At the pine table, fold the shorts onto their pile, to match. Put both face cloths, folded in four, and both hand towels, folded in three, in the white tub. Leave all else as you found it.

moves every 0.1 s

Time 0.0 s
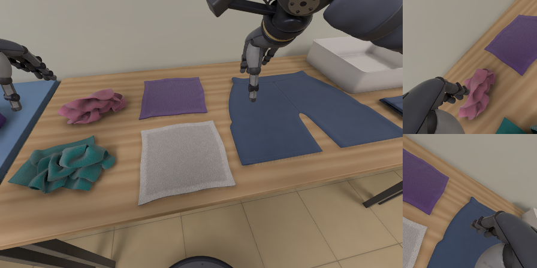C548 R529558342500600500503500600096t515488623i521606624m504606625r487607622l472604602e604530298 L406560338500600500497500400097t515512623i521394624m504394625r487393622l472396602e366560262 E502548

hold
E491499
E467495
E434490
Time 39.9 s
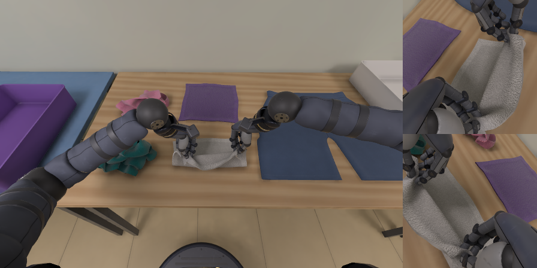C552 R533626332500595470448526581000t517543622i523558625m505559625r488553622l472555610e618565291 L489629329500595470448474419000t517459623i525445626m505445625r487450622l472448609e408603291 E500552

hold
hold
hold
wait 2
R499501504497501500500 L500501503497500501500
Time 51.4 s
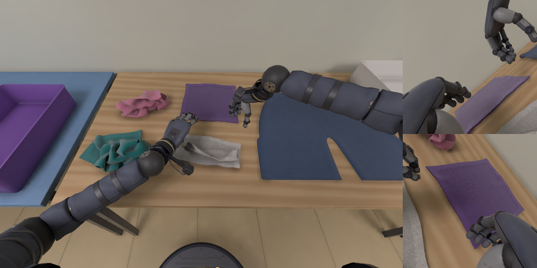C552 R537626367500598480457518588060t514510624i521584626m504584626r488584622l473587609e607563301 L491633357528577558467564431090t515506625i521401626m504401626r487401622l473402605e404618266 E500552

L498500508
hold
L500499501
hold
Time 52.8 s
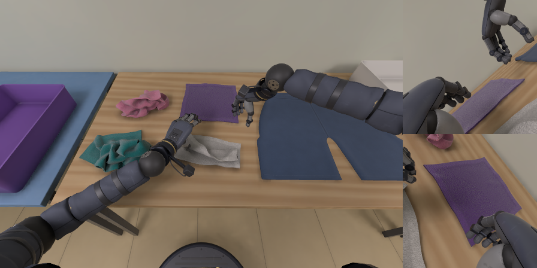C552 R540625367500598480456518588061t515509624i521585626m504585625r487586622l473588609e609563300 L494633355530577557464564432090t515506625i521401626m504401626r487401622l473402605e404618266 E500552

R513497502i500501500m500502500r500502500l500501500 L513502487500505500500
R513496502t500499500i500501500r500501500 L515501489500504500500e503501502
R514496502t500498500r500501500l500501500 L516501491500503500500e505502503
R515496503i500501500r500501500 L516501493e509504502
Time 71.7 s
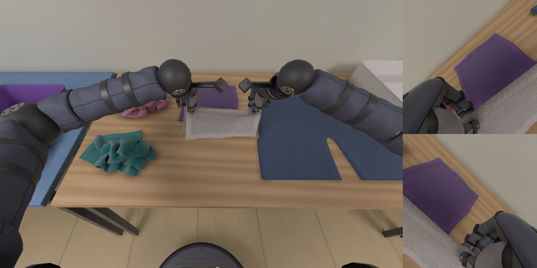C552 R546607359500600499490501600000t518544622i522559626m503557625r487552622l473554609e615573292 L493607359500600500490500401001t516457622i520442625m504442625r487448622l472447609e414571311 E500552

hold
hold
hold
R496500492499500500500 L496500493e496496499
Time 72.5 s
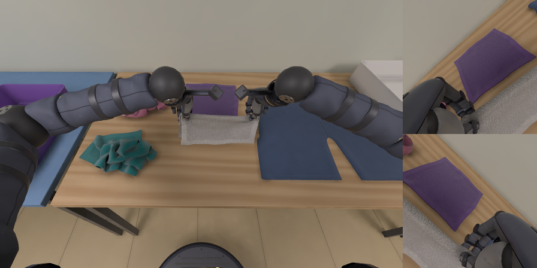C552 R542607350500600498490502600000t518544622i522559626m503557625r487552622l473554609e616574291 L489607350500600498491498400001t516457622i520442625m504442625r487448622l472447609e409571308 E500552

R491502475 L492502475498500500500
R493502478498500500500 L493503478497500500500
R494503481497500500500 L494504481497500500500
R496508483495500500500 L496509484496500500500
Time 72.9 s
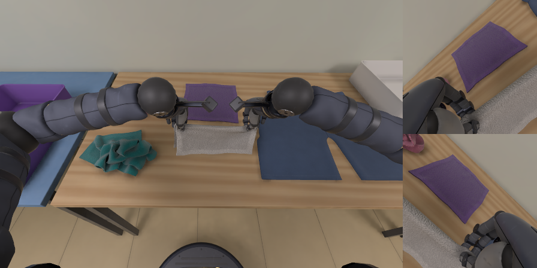C552 R539608341500600495490505599000t518544622i522559626m503557625r487552622l473554609e616575291 L486608340500600495491495401001t516457622i520442625m504442625r487448622l472447609e404573306 E500552

R498514486493500500500m501492497 L498515486493500500500
R500521491492499500500 L500521491492500500500t503476488e500506498
R500524497492499500500e499505499 L501524498492500500500
R500523506494500500500t501523488l500499500 L500523507493500500500
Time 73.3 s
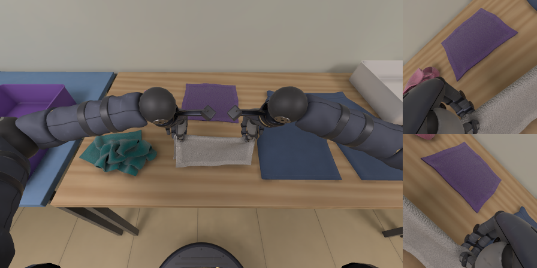C552 R538616336500599484490516598000t518544622i522559626m504556625r487552622l473554609e615577290 L486616336500599485491485402001t516458622i520442625m505442625r487448622l472447609e404576305 E500552

R500520515495500500500 L500521515494500500500
R500519521495500500500 L500519521495500500500
R500518525495500500500 L500518524496500500500
R501518524496500500500 L500518523496500500500
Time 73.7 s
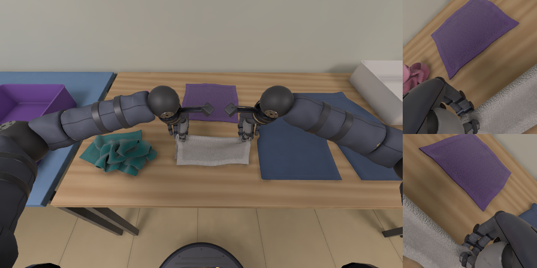C552 R538625344500597476490524597000t518544622i522559626m504556625r487552622l473553609e612580292 L486625344500597477491477403001t516458622i520442625m505442625r487448622l472447609e406578305 E500552

R500518522496500500500 L499518522496500500500
R500518520496500500500 L499517521496500500500
R500518520496501500500 L500517520496500500500
R500518520497501500500 L500517520496500500500
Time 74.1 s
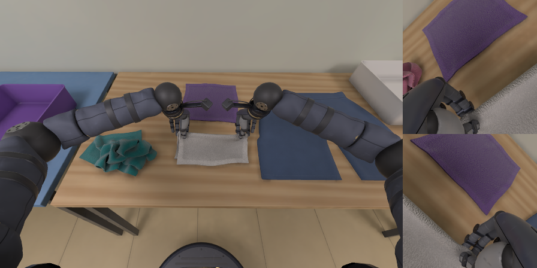C552 R538632352500596471490529595000t518543622i522559626m504556625r487552622l473553609e606583296 L486632352500596471491471405001t516458622i520442625m505443625r487448622l472447609e411581307 E500552

R500517521497500500500 L500518521496500500500
R500517521495500500500 L500517521496500500500
R500516520495500500500 L499516520495500500500
R500513516496500500500 L500513516496500500500
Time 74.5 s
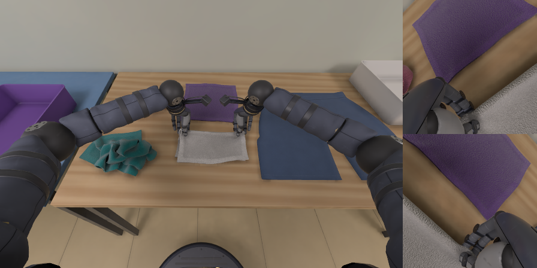C552 R538640362500593463490537593000t518543622i522559626m504556625r487552622l473553609e599585300 L486640362500593463491463407001t516458622i520442625m505443625r487448622l472447609e418583309 E500552

R500508511497500500500t501524488 L500509511497500500500
R500503506 L500504506
Ri498481492
Rr500499500
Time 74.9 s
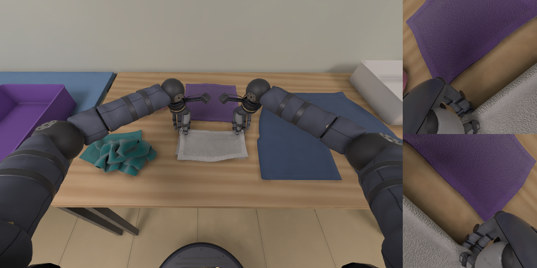C552 R538642365500592460490539591000t518544622i523559626m504556625r487552622l473553609e596585302 L486642365500592461490461409001t516458622i520442625m505443625r487448622l472447609e421583309 E500552

hold
hold
Rt499521490i496483494r500501500l500501500 Lt502479490i500516494m500508497l500499500
R500500501t498509497i497490497m500497499r500503500l500503500 L500499501t500490497i501509497m500504499r500497500l500496500
R500500502t496494501i497500499m500504500r500507500l500506500 Lt499505501i501499499m500498500r500493499l500493500
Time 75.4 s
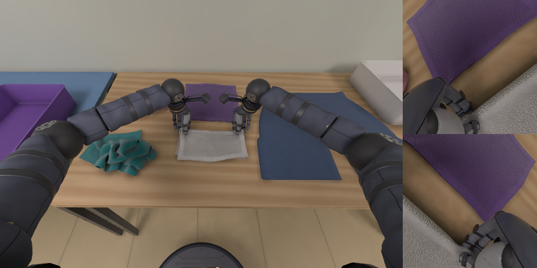C552 R538642365500592461490539592000t518543623i522559626m504555625r487552622l473554609e596585302 L486642365500592461491461408002t516458623i520442626m504443625r487447622l472445609e421583310 E500552

R500499502t497492502i499500499m500503500r500507500 L500499501t499507502i501499500m500499500r500494500
Rt496485502i499505499m501509500r500507499l499510500 L500499502t498514502i500494500m500493500r500490500l500493500
R500499501t497486501i499506499m501509500r500508500l500508500 L501499502t499513501i500493500m500493500l500493500
Rt499492500i500505500m500505500l500507500 Lt499506500i500496500m500495500
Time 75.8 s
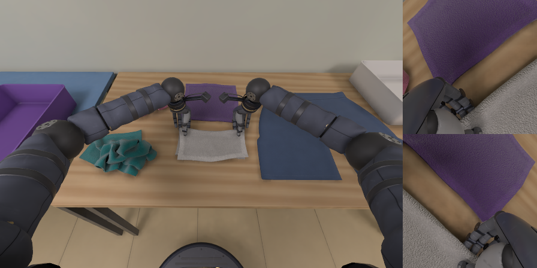C552 R538642366500592461490539592019t514529625i521563625m504564625r487561621l472564609e595585302 L486642366500592461491461408020t515471625i521437625m504437625r487437622l472436609e421583310 E500552

Rt500499499
Rt501502500i500500501l500501500 Lt500498500
R499500500t501502500i500499500m500499500
Rt500499500i500501500m500501500r500502500l500502500 Lt501500500i500499500m500499500r500499500l501498500
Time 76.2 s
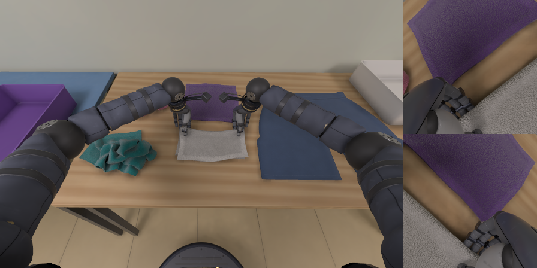C552 R538642366500592461490539592021t515529624i521564625m504565625r487565622l472567609e595585302 L486642366500592461491461408021t515471625i521436625m504435625r487435622l472434609e421583310 E500552

R500498503501500500500i500502500m500502500r500503500 L500498503501500500500t500502500i500498500m500498500r500497500l501497500
R500496507503500500500t500499500i500501500m500501500r500502500e500495502 L499496507503500500500t500501500i500499500m500499500r500499500l500499500
R500493512504500500500t500495500i500506500m500506500r500506500l500506500 L499493512505500500500t500506500i500494500m500494500r500494500l500494500
R500491516506500500500t500498500i500502500m500502500r500502500l500502500 L499491516506500500500t500502500i500498500m500498500r500498500l500498500
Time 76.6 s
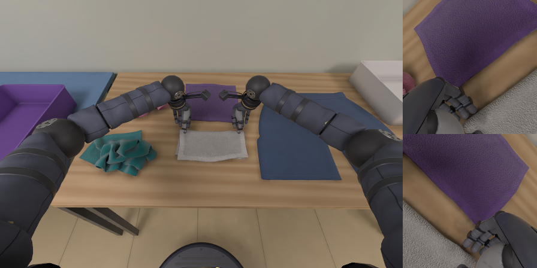C552 R538640370500594465490535593029t515525624i521569625m504569625r487570622l472572609e595584303 L485640370500594466491466407029t515475625i521431625m504431625r487431622l472429609e422582310 E500552

R499489518508500500500t500492500i500509500m500508500r500508500l500508500 L500490519507500500500t500508500i500492500m500492500r500492500l500492500e502492504
R500490518508501500500t500497500i500503500m500503500r500503500l500502500 L499490520508501500500t500503500i500497500m500497500r500497500l500498500
R500490517509502500500t500492500i500508500m500508500r500508500l500508500 L499490519509501500500t500508500i500493500m500493500r500493500l500492500
R500490516510503500500t500497500i500503500m500504500r500503500l500503500 L499491519510501499500t500503500i500496500m500496500r500496500l500496500
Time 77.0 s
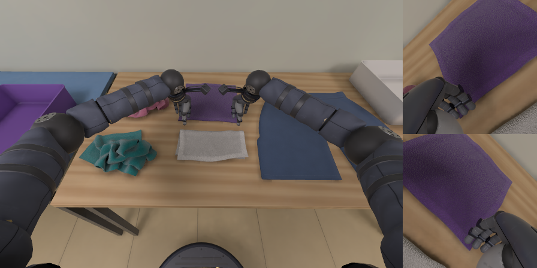C552 R538636378500597477492523597042t515519624i521576626m504576625r487576622l472578609e594582304 L485636379500597477489478403042t515481625i521425626m504425625r487424622l472422610e422579311 E500552

R500491516511504500500t500492500i500507500m500508500r500507500l501506500 L499491519511501499500t500507500i500493500m500493500r500493500l500493500
R500491516511504500500t500497500i500503500m500504500r500504500l500506500 L499491519511501500500t500503500i500496500l500497500
R499492516511504499500t501492500i500507500m500507500r500507500l500508500 L500491519511501500500t500507500i500494500m500494500r500494500l500494500
R499492515511504499500t501495500i500504500m500504500r500504500l501505500 L500492519511501500500m500495500l500493500
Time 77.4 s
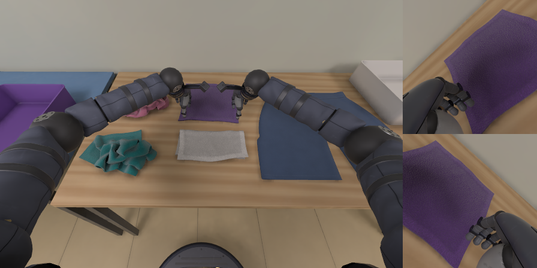C552 R538632386500600493498507600056t515512624i521582626m504583625r487583622l472586609e594582305 L485632388500600493488493401055t514487625i521418626m504418625r487418622l472415610e422578312 E500552

R499493513510503500500t500492500i500507500m500506500r500507500l500505499 L499493516510500500500t501508500i500493500m500494500r500494500l500493499
R500495509507502500500t500492500i500507500m500507500r500507500l500505499 L499495511507500500500t501508500i500492500m500493500r500492500l501497499
R500498505504501500500t500494500l500504499 L500497506504501500500l500497499
R500500502 L500499503
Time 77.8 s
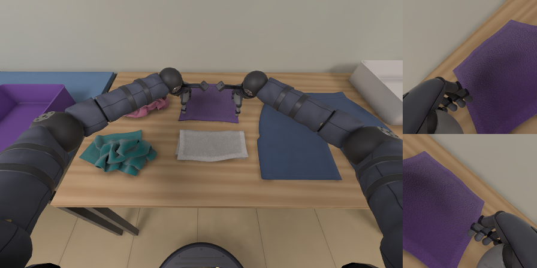C552 R538630390499600503501497600071t515504624i521589626m504590625r487590622l472592608e594583304 L485630392500600502487502401071t515495625i521410626m504410625r487410622l473411609e422578312 E500552

hold
Rl500501500
hold
B505500500
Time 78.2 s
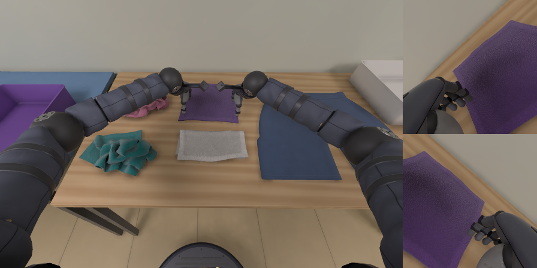C552 R538630390499600503501497600072t515503624i521590626m504591625r487591622l472593608e594583304 L485630393500600502487502401072t515496625i521410626m504410625r487409622l472408608e422578312 E500552

B517500500
B533500500
R500503504 B544500500
B549500500
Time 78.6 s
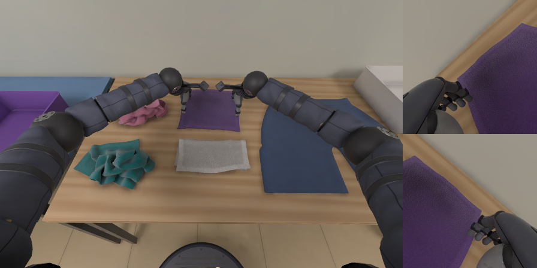C552 R538630389500600503501497600072t515503624i521590626m504591625r487591622l473593608e594583302 L485630393500600503487502401072t515496625i521410626m504410625r487409622l472408608e422578309 E500552

B546500500
B536500500
B520500500
hold
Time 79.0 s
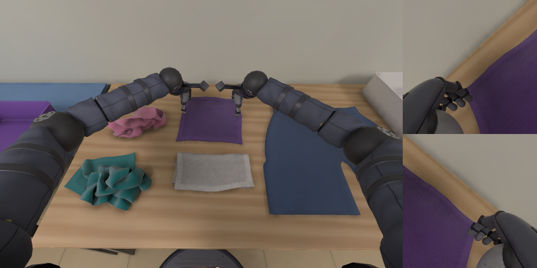C552 R538631389499600502501498600072t515503624i521590626m504591625r487591622l473593608e594582302 L485631392500600502487502401072t515496625i521410626m504410625r487409622l472408608e422578309 E500552

hold
hold
hold
hold
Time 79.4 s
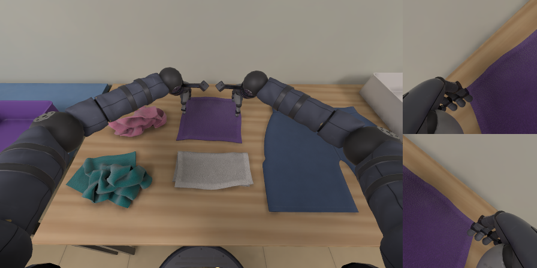C552 R538630390500600503501497600072t515503624i521590626m504591625r487591622l473593608e594583305 L485630393500600503487503401072t515496625i521410626m504410625r487409622l472408608e422578312 E500552

hold
hold
hold
hold
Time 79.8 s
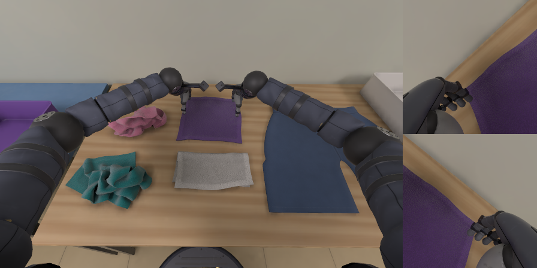C552 R538630390500600503501497600072t515503624i521590626m504591625r487591622l473593608e594583305 L485630393500600503487503401072t515496625i521410626m504410625r487409622l472408608e422578312 E500552

hold
R500506501 L500506501
R501511500 L501511500
R501516499500501500500 L501516500500499500500
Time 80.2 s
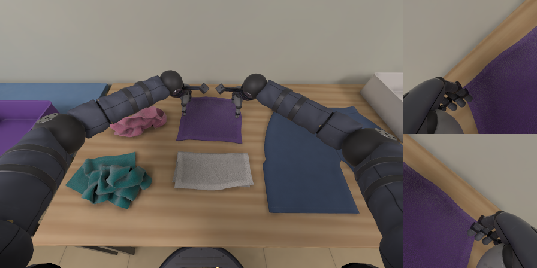C552 R538634390500600502501498600072t515503624i521590626m504591625r487591622l473593608e593584304 L485633393500600502487502401072t515496625i521410626m504410625r487409622l472408608e423580312 E500552

R501520499 L501520501
R500522500500501500500 L502523501500499500500
R501522500 L502522500500499500500
R501516500500501499500 L501516500
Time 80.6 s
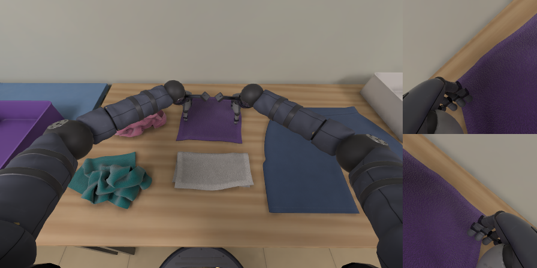C552 R538642389500600502502498600072t515503624i521590626m504591625r487591622l473593608e592588303 L486642393500600502488502401072t515496625i521410626m504410625r487409622l472408608e426584311 E500552

R501511500 L500511500
R500505500 L500505500
R500502499
hold
L500500500
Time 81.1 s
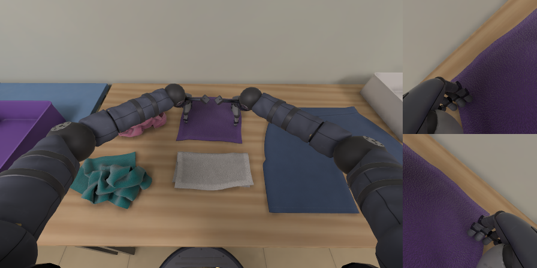C552 R539645389500600502503498600072t515503624i521590626m504591625r487591622l473593608e591589303 L486645393500600502489502401072t515496625i521410626m504410625r487409622l472408608e427585310 E500552

R500500500
R500502500 L500501500
R500503500 L500502500
R500504500 L500502500
R500505500 L500502500
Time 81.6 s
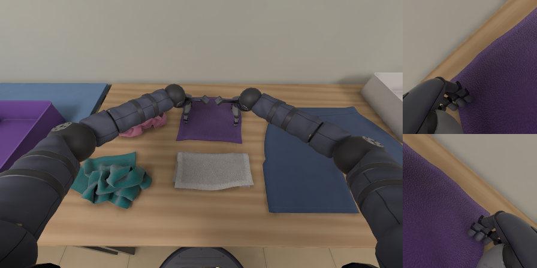C552 R539646390500600502503498600072t515503624i521590626m504591625r487591622l473593608e591589303 L486645393500600502488502401072t515496625i521410626m504410625r487409622l472408608e427586310 E500552

R500505500 L500502500
L500503500t500501500
R500506500
Rm501500500 L500503500
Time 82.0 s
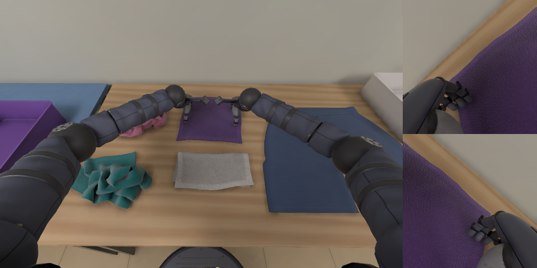C552 R538646390500600502503498600073t515503624i521590626m504590625r487591622l473593608e590589303 L486646393500600502488502401072t515496625i521410626m504410625r487409622l472408608e427586311 E500552

Ri500501500 L500504501500499500500t500502499
Rt500502501r500497500l500497501 Lt500499500i500502500m500502500r500502500l500502501
Rt501506501i500498500m500499500r500495500l500495501 Lt500495500r500506500l500506501
Rt501511500i500496500m500497500l500495501 Lt501488500i500506500m500504500r500507500
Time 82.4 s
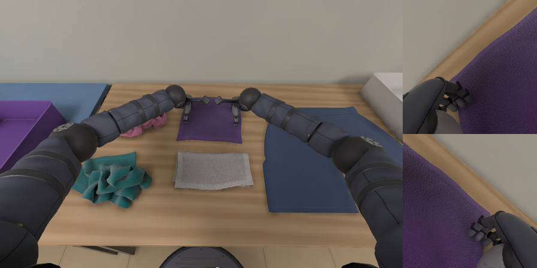C552 R538646390500600502503498600072t515503625i521589626m504590625r487587622l473588609e590589304 L486646394500600502489502401070t514495624i521411626m504411625r487413622l472413609e428586311 E500552

Rt501516500i500493500m500496500 L500504500t501486500i500507500m500504500l500504500
Rt501521499i500491500m500495500r500498500 Lt501486500i500507500m500505500r500504500l500502500
Rt501520498i500490500m500493500r500496500l500497500 Lt501491500i500505500m500505500r500505500l500505500
Rt501513499m500493500r500494500l500494500 L499505502t501495500i500504500m500505500r500505500
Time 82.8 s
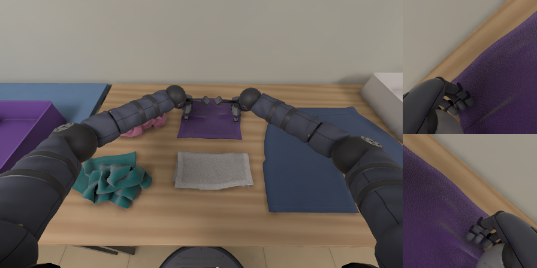C552 R538646390500600502503498600044t515522623i521579626m504583625r487583622l473585609e590589304 L486646393500600502489502401051t515483624i521419626m504417625r487419622l472418609e428586311 E500552

Rt501506499i500494499m500493500r500491500l500491500 Lt501500500i500501500m500502500r500502500l500502500
Rt500501500m500494500r500491500l500492500 Lt500504500i500498500m500499500r500497500l500497500
Rt500499500m500495500r500493500l500494500 Lt500507500i500496500m500497500r500495500l501496500
Rt500498501r500495500l500496500 Lt500507500l501497500
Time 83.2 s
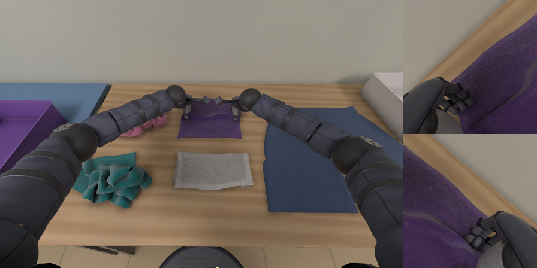C552 R538646390500600503503497600037t515524623i521575625m504577625r487573622l473575609e590590303 L486646394500600502489502401054t515485624i521417626m504417625r487417622l473415609e428586311 E500552

R501506500t500498501l500497500 Lt500508500i500497500l500497500
Rt500497501 Lt500508500m500498500
Ri500500501r500499500 Lt501507500
Rl500499500 L499504500t501501500m500499500r500502500l500503500
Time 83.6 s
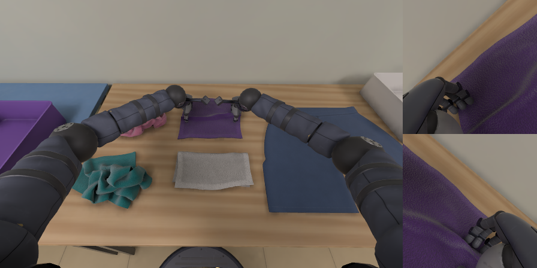C552 R538646390500600503503497600037t515524624i521575625m504576625r487571622l472573609e590590303 L486646394500600502489503401061t515490624i521415626m504415625r487416622l472413609e428586311 E500552

Rt500495501i500501501m500501501r500502500l500502500 Lt501494500i500502500m500501500r500505500l500506500
Rt500491501i500505500m500504501r500508500l500507500 Lt501489500i500505500m500503500
Rt500488501i500507500m500506500r500511500l500511500 Lt501487500i500506500
Rt500487501i500507500m500506500l500509500 L499505501m500503500r500502500l500501500
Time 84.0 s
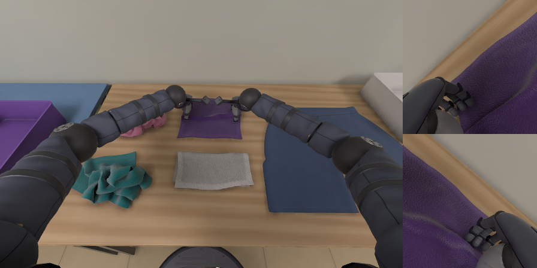C552 R538646390500600503503497600046t515519624i521580626m504580625r487580622l472582610e590589303 L486646394500600502489502401048t515481624i521420626m504418625r487421622l472419609e428586311 E500552

Rt500488500i500505500m500505500 Lt501495500i500503500m500504500r500503500l500503500
R500507499t500488500i500503500m499504500 Lt500498500r500504500l500504500
Rt500489500 Lt500499500m500503500r500504500l500504500
Rt500493500i500499499m499500500r500499500l500498500 L499504501l500503500
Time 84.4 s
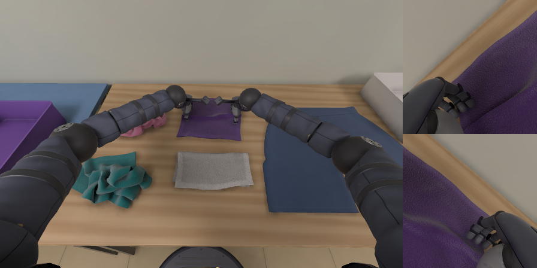C552 R538646390500600502503497600057t515511624i521583626m504584625r487582622l472584609e590590303 L486646394500600502489502401044t515480624i521421626m504421625r487425622l472423609e428586311 E500552

Rt500503500i500499500m500499500r500496500l500495500 Lt500501500r501500500l501500500
Rt500511500i500496500m501498500 Lt500504500i500499500m500499500r500496500l500496500
Rt501516499i500494500m501496500 Lt500506500i500498500r500494500l500494500
R501507500t501517499i500494500 Lt500507500m500498500l500495500
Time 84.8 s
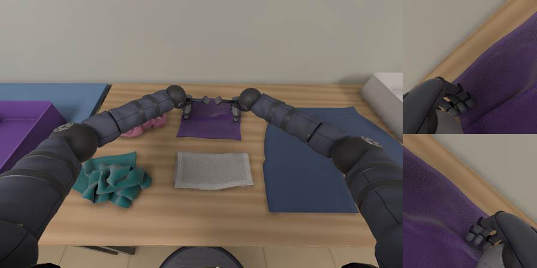C552 R538646390500600502503498600049t515517624i521580625m504582625r487579622l472580609e590589304 L486646394500600503489503401046t515482624i521421626m504421625r487422622l472420609e428586311 E500552

Rt501511499i500495500m500496500r500497500l500498500 Lt500507501
Rt501505500m500496500r500496500l500496500 Lt500506501
Rt500501500r500495500l500496500 L499505500t501506501i500499500m500499501
Rt500499500l500497500 Lt501501500i499500500r500502500l500503500
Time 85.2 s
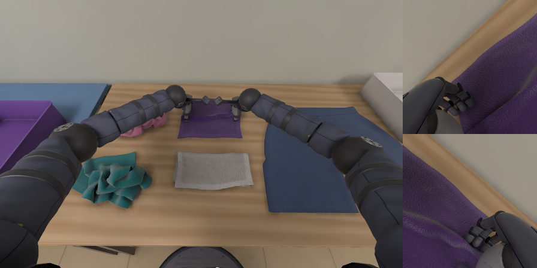C552 R538646390500600503503497600036t515526623i521576625m504578625r487575622l472576609e590590303 L486646394500600503489503401051t514486625i521420626m504419625r487420622l473417609e428586311 E500552

Rt500497501i500499500r500499500l501500500 L499505500t501495500i500503500m500501500r500506500l500506500
Rt500493501i500501500m500500501r500503500l500503500 Lt501490499i500505499m500502499
Rt500490501i500502500m500501500r500505499l500505500 Lt501490499i500505499
Rt500489501i500503500r500505499 Lm500502500r500502500l500502500
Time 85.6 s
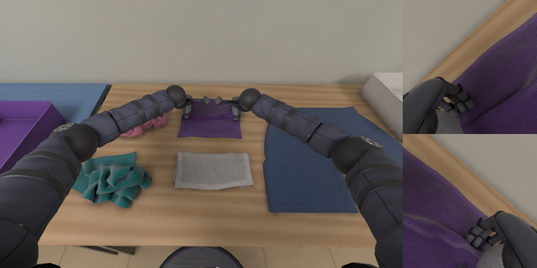C552 R538646390500600503503497600039t515523623i521577625m504577625r487577622l472579609e590590303 L486646393500600502489502401042t515479624i521424625m504421625r487425622l473423609e428586311 E500552

Rt500489501r500503500l500503500 Lt501497499i500502500m500502500r500502500l500502500
Rt500489501i500502500m500502501 Lt500499500r500502500l500503500
Rt500489501i500502500 Lt500501500m500502500r500502500
Rt500496501i500501500r500497500l500497500 Lt500501501
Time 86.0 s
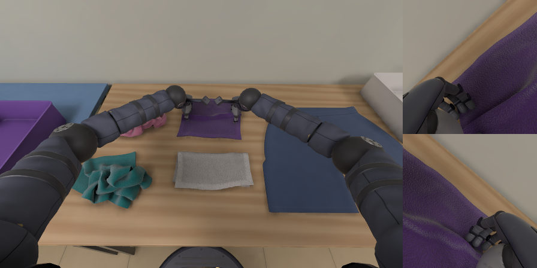C552 R538646390500600503503497600047t515517624i521579625m504578625r487579622l472581610e590589303 L486646394500600503489503401039t515478623i521425625m504423625r487428622l473426609e428586311 E500552

Rt500504500i500497500m500499500r500494500l500494500 Lt500502501i500500501r500499500l500499500
Rt501510499i500495499m500498499 Lt500504501i500499501r500497500l500497500
Rt501512498i500494499m500497499 Lt500505500r500495500l500495500
Rt501513498i500495499m500497499 Lt500503501i500501500m500503501r500498500l500498500
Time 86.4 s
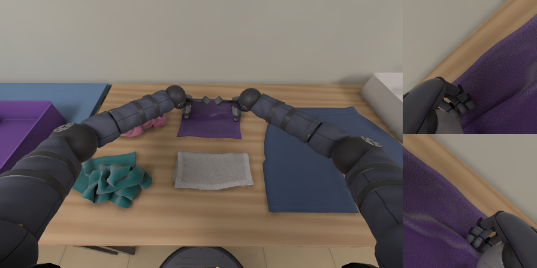C552 R538646390500600502503498600036t515525623i521574624m504576624r487573622l472575610e590590303 L486646394500600503489503401040t515479624i521425626m504423625r487424622l472422609e428586311 E500552

Rt501512498i500494500m500496500r500498500l500498500 Lt500503501
Rt501511498i500494500m500496500 Lt500500501i500503500m500503501r500503500l500503500
Ri500494500m500495500r500497500l500497500 Lt500497500i500504500m500501500r500507500l500507500
Ri500495499m500495500r500496500l500496500 Lt501490498i500507499m500502499r500507500
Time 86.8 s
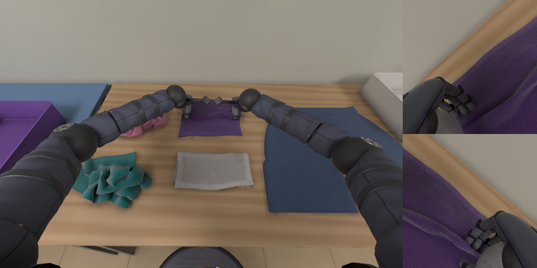C552 R538646390500600503503497600019t516536621i521569624m504571624r487571622l472573610e590590303 L486646394500600503489503401037t515478624i521428626m504426626r487429622l472427609e428586311 E500552

Rt500502500i500496499r500496500l500496500 Lt502483496i500510498m500505498l500505500
R501507499t499499501i500498500r500496500l500496500 Lt502484496r500503500
Rt499496502i500500501 Lt501492498r500503500l500503500
Rt499494502i500501501m500500501r500498500 Lt500500501i500502500m500502501r500503500l500503500
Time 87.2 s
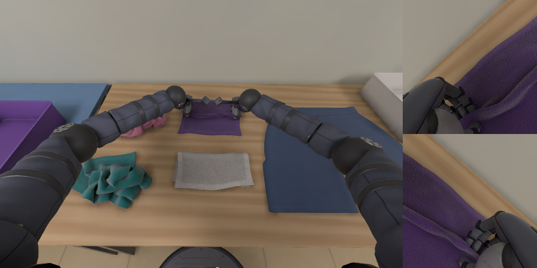C552 R538646390500600503503497600017t516536622i521566624m504569624r487566622l472568610e590590303 L486646393500600503489503401016t516463621i521436624m504430624r487434622l472432609e428586311 E500552

Rt499494502r500498500l500498500 Lt499504502i500500501m500501501r500503500l500503500
R500508499t499494502 L498504501t499505502
Rt499494502 L498505501t499505502r500503500l500503500
Ri500502501r500499500
R501508499t499493502m500500501r500501500l501501500 Lt499505501i500499500r500500499l501500500
Ri500500501m500498501r500502500l501502500 Lt499506502i500497501m500502501r500496500l500496500
